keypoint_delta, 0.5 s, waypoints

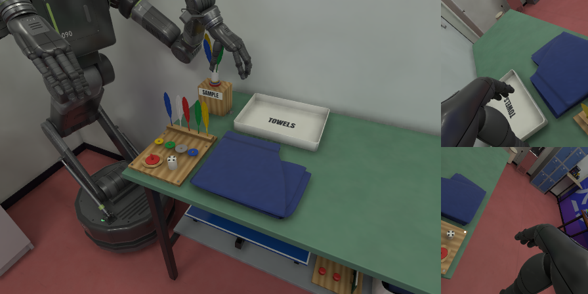R -332 276 547, 0 100 0, 79 0 -61, 96, tips 15 -12 123, 21 106 124, 4 106 125, -13 107 122, -28 104 102. L 18 383 831, -1 100 -2, -86 0 52, 96, tips 15 12 123, 21 -106 124, 4 -106 125, -13 -107 122, -28 -104 102. Base. Camera 608, -1 64 76, 100 1 0

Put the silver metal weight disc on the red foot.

R499500500501500499501500499 L435483462485499429517499537
